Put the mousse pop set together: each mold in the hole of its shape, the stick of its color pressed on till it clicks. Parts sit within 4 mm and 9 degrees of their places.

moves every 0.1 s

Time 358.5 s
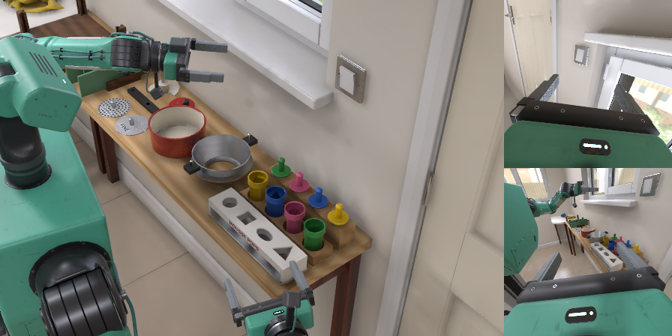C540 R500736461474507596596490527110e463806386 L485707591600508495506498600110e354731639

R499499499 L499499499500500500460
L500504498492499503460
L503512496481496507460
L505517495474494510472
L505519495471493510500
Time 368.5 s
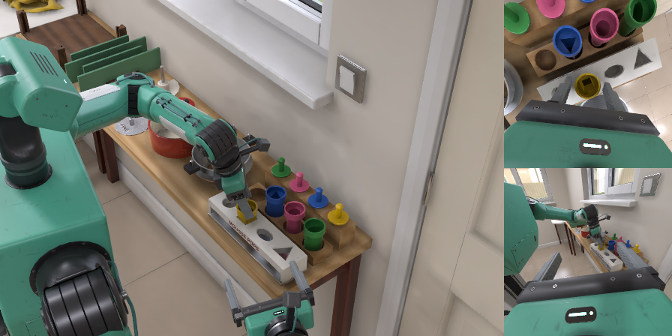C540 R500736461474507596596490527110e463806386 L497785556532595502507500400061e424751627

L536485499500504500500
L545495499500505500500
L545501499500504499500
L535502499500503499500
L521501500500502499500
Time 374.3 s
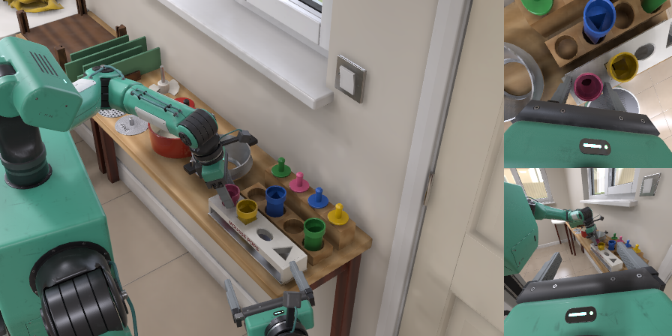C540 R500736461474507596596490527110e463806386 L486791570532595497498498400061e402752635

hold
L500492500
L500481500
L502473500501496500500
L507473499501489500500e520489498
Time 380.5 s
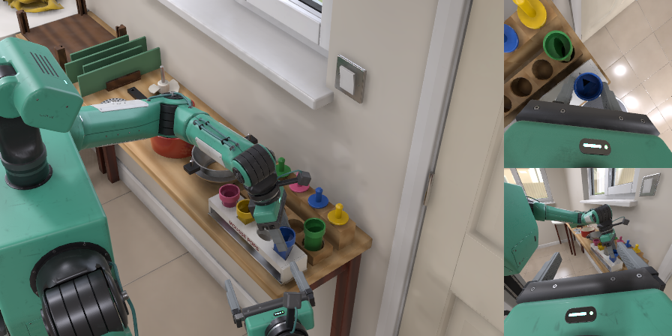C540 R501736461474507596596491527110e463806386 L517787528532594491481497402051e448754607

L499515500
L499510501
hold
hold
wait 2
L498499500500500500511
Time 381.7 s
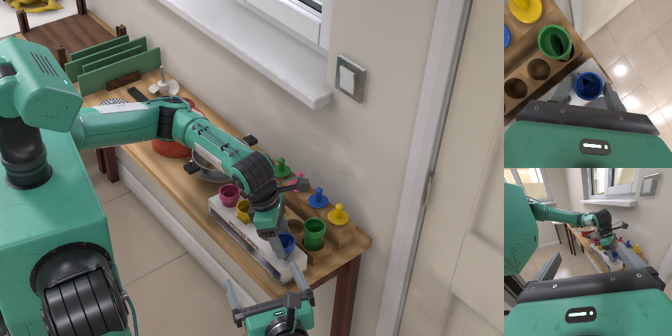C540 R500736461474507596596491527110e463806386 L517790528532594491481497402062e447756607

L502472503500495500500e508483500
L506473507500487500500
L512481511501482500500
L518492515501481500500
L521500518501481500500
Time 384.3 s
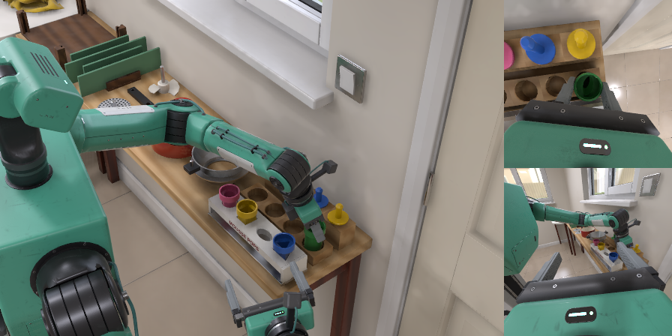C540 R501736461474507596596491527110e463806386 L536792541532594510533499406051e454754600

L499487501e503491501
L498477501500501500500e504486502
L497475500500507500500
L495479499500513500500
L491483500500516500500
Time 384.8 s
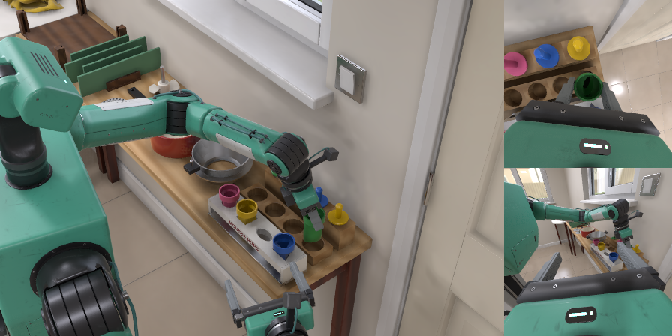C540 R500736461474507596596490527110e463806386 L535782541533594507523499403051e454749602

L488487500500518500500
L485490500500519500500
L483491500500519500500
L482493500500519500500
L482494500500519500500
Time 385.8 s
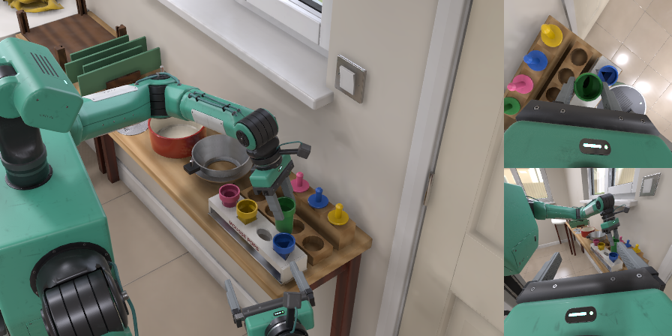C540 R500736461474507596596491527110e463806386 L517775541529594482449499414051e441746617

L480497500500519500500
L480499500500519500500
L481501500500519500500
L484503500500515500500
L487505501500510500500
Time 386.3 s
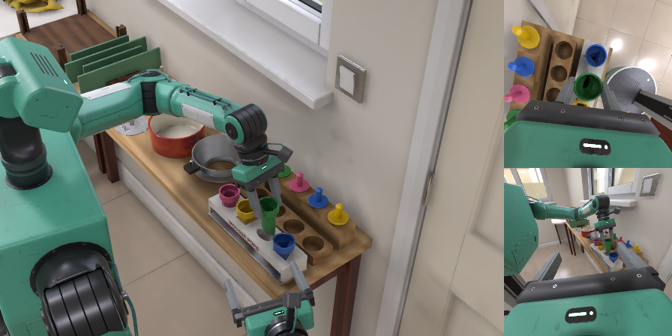C540 R500736461474507596596490527110e463806386 L508775541523594473426499433051e435747621

L492504501500505500500
L497501500500502500500
hold
hold
hold
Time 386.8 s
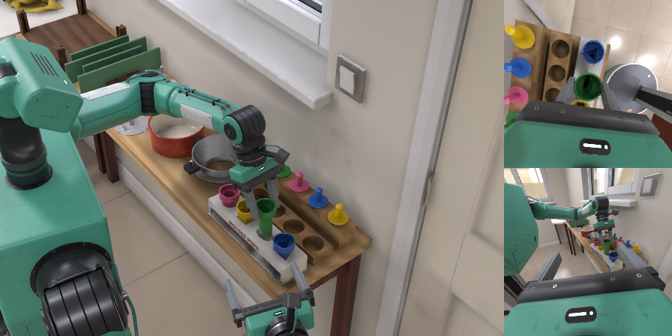C540 R500736461474507596596491527110e463806386 L507777541521594472423499437051e434747622

L499506500499499501500
L499513500
L499520500499500501500
L499524500
L499523500
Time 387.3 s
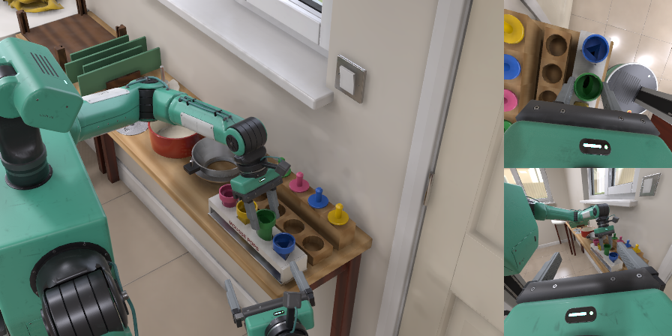C540 R500736461474507596596491527110e463806386 L507786541520594471423497436051e432752622

L499519500
L498511500
hold
hold
L499500500500500500511
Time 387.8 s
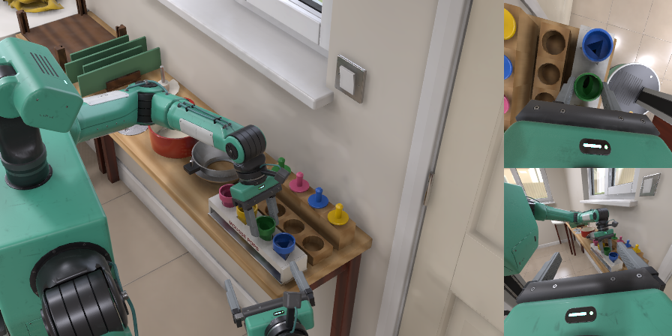C540 R500736461474507596596490527110e463806386 L507790541520594471423497436051e431755621

hold
hold
hold
L499491501
L499479501500499500500
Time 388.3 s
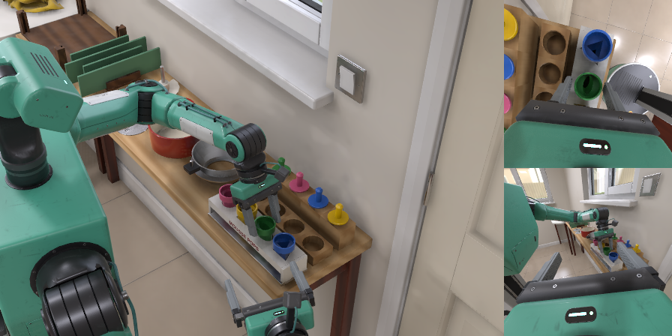C540 R500736461474507596596491527110e463806386 L507788541520594471423497436062e431754621

L502471503500495500500
L507469506500488500500
L514474512500483499479
L521484519500481499500
L525493523500481499500e504492500
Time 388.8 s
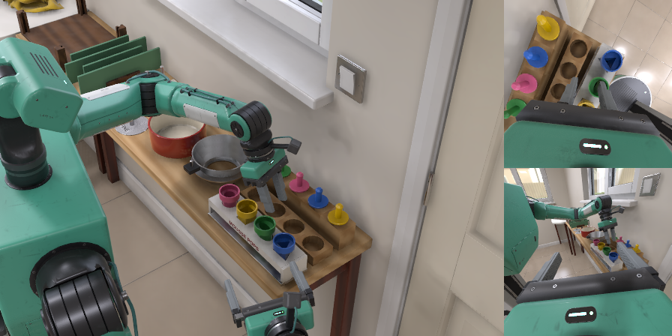C540 R500736461474507596596490527110e463806386 L513776547527594477440497420041e434748622

L526498524500481498500
L526500524500481498500
L526501524500482499500
L526501524501482499500
L526501524501481498500
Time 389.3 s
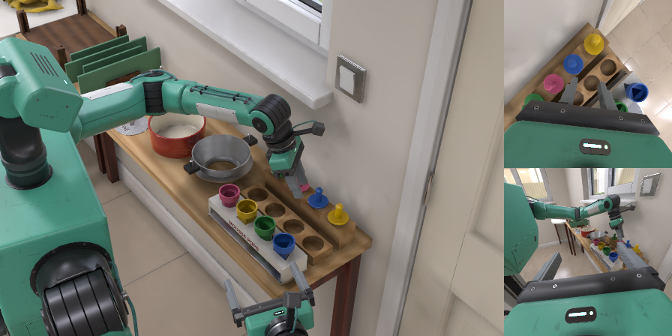C540 R500736461474507596596491527110e463806386 L530777561535593490475499403041e437746620

L522501521500484498500
L516501516500489499500
L510500510500493499500
L503500504
L500499501
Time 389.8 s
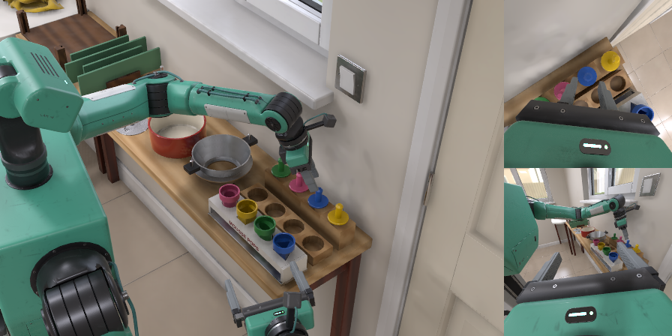C540 R500736461474507596596491527110e463806386 L537778567538593495490499400041e439746618

hold
L499499500
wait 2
L502507499
L506516499
L508521499
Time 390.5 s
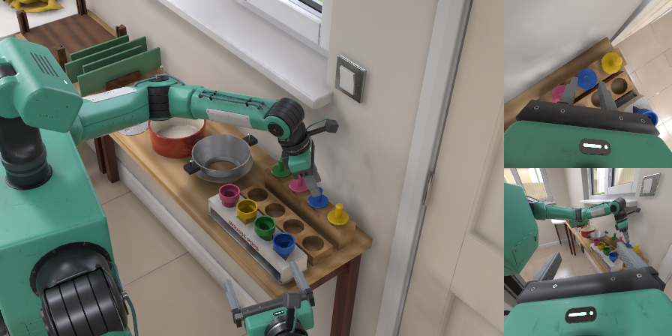C540 R500736461474507596596491527110e463806386 L539782567538593496490499400041e440748617

L507520499
L505516499500501500500e504504495
L504512500
L502505500500500500500
hold
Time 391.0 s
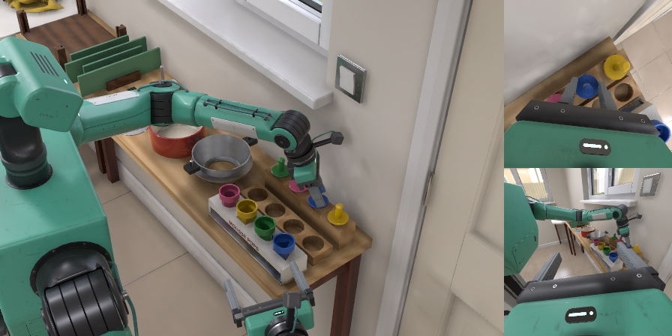C540 R500736461474507596596490527110e463806386 L541789567537593495489499401041e441751615

hold
L499499500500500500472
hold
hold
hold
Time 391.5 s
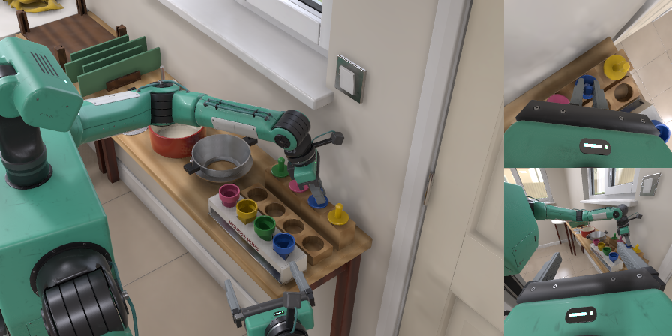C540 R500736461474507596596491527110e463806386 L542789566537593495490499401017e441751615

L498497501
L498486501500500499495
L499473500
L499462499
L497456496
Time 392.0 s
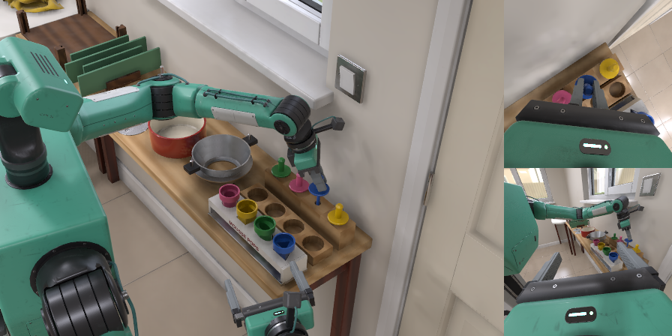C540 R500736461474507596596490527110e463806386 L541777566538592495490499401017e442746615

L490463485
L483473472e508487497
L477482461
L474488457
L473492455
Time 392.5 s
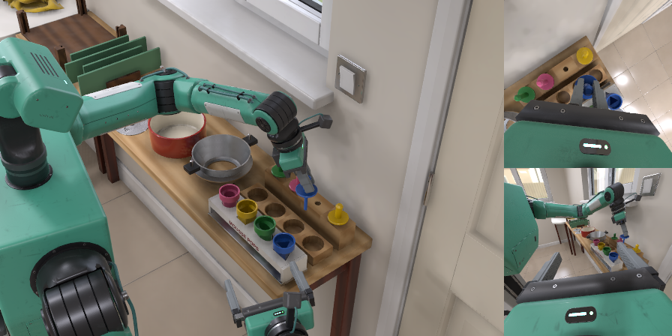C540 R500736461474507596596491527110e463806386 L531765548538592495490499401017e446741614

L473493455
L474496457
L477500463
L483503474
L490504484
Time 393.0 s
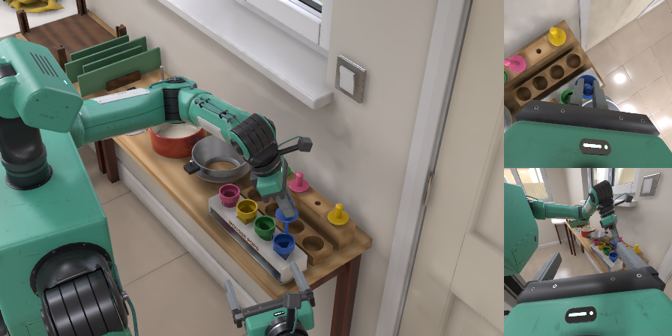C540 R500736461474507596596491527110e463806386 L520765529538593496489499401017e453742607

L495503493
hold
L498500501
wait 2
L499499500
hold
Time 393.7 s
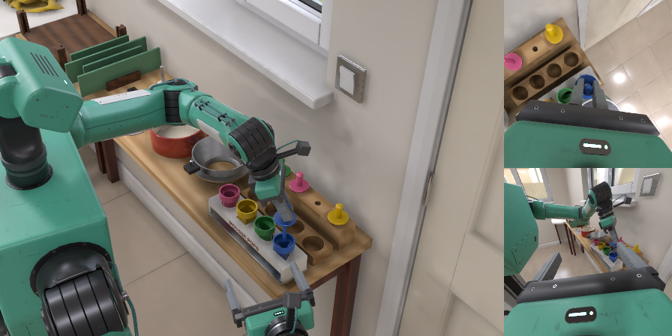C540 R500736461474507596596490527110e463806386 L519766528537593495489499401017e453743606

hold
L499511500
L498524500
L498529500e494514501
L498528501e494512501
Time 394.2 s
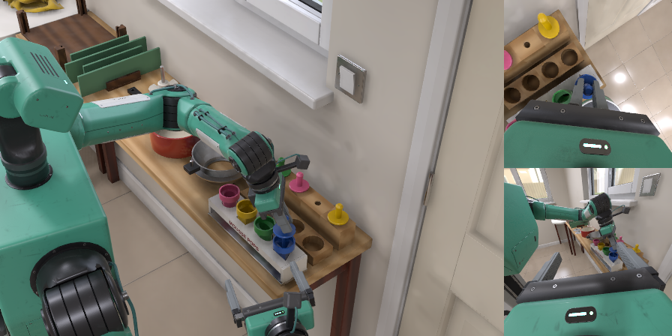C540 R501736461474507596596491527110e463806386 L519776527537593495489499401017e452748606

L499522501499500500500e495511500
L499518500
L499514500500500500500
L498513500
L498515500
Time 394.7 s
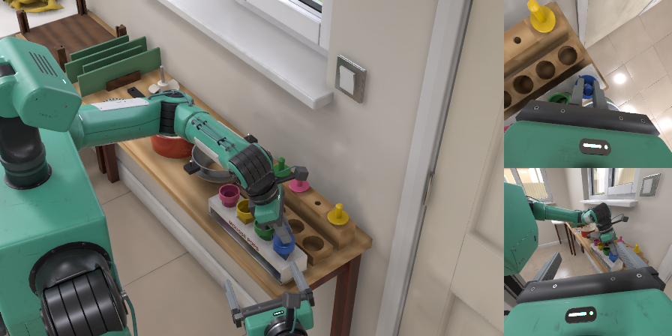C540 R500735461474507596596490527110e463806386 L519783527538592495490499401018e449752606

L498520500
L499518501
L498515501
L498505501
L499494500
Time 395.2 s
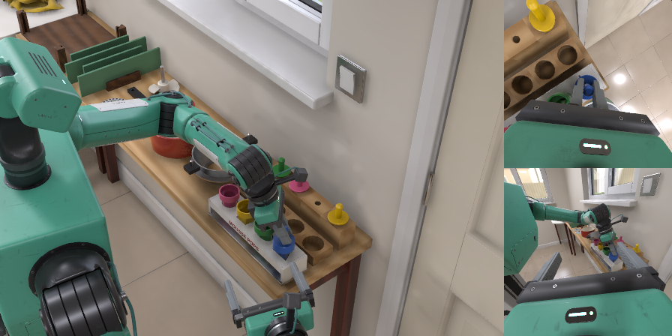C540 R500736461474507596596490527110e463806386 L519784527538592495490499401017e449753607

L499491500
L498492500
L497496500
hold
hold
hold
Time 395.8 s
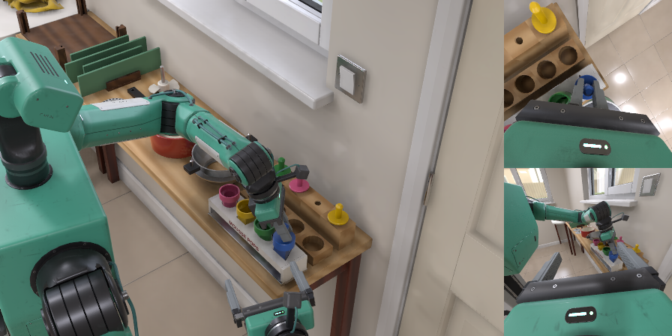C540 R501736461474507596596491527110e463806386 L519782527537593495490499401017e450751606

L498503500
L498506500
L498505500
L498502500499500501523
hold
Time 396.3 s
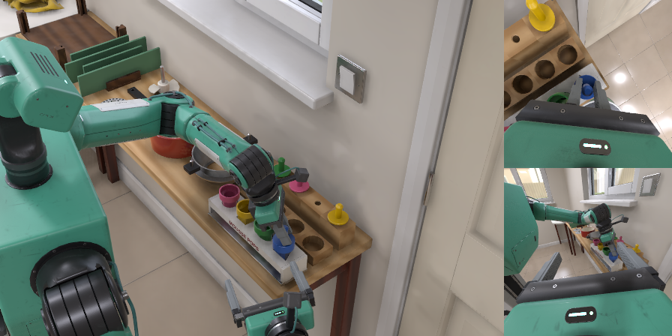C540 R500736461474507596596490527110e463806386 L518784527537593495490499401034e449752606

hold
L499500501500500500500
L500498501
L501488502
L505477506500499500500
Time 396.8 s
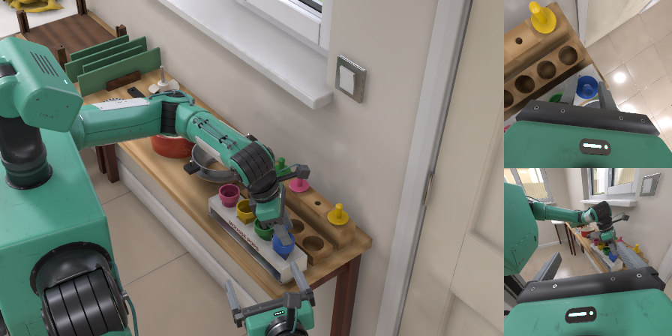C540 R501736461474507596596491527110e463806386 L519780528537593495490499401040e450752606

L517479516500497501500e505484502
L529487527500494501500e504485502
L537495533500493501500
L539499535500493501500
L537502534500493502500
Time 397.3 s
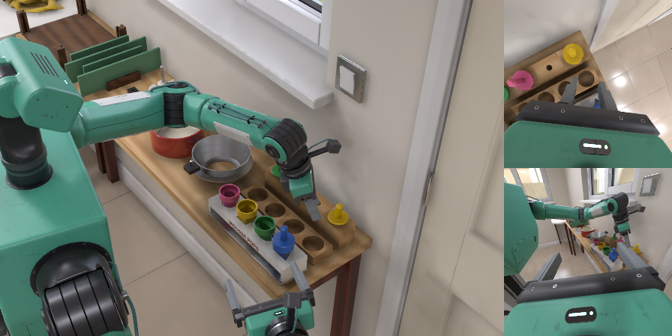C540 R501736461474507596596491527110e463806386 L537776543534594499501499400040e452745606

L533503531501494501500
L524502522501495500500
L514501514500497500500
L507500507
L502499503
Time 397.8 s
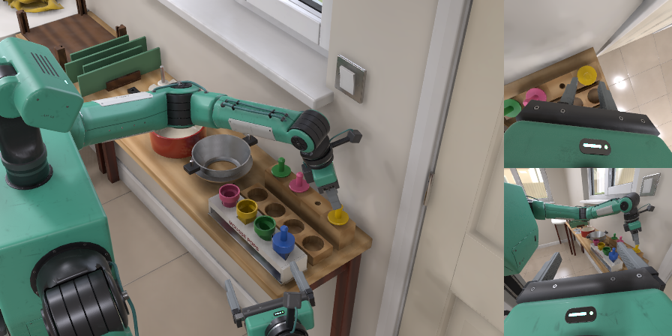C540 R500736461474507596596491527110e463806386 L548778552533594501507499400040e455744603

hold
hold
hold
L502508500
L505516500501500499500
L507520500
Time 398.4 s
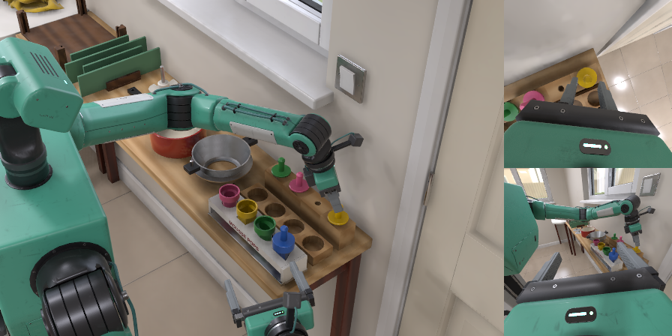C540 R500736461474507596596491527110e463806386 L549781552533594502507500400040e455745602

L507520501
L505517501e501505496
L503512501
L501505501
hold
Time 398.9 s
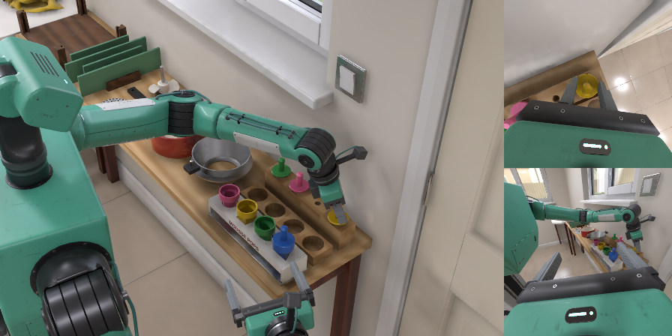C540 R500736461474507596596490527110e463806386 L552790552534594502507500400040e456748601

hold
L499498500500500499473
hold
hold
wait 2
L498499501500500500495
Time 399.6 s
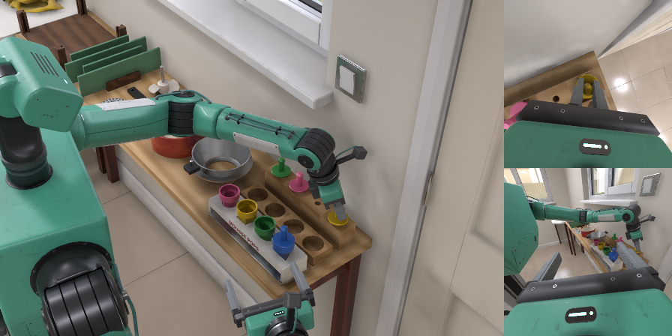C540 R501736461474507596596491527110e463806386 L552789552534594503507500400017e456748601

L498493501
L499481500
L499467500
L498456501
L490454501
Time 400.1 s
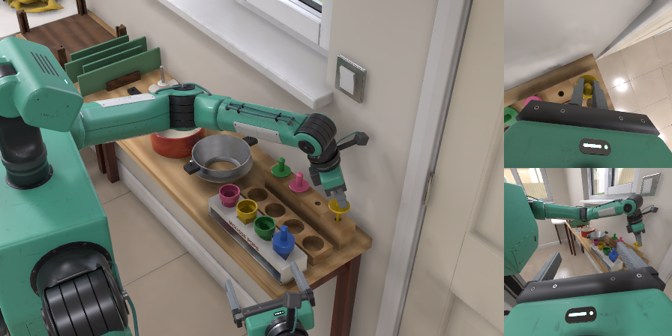C540 R501736461474507596596491527110e463806386 L552779552534594503507500400017e457742601

L476460502e494483513
L463472503e485490521
L453486504e479499524
L448496503e475507524
L446500503e473507524
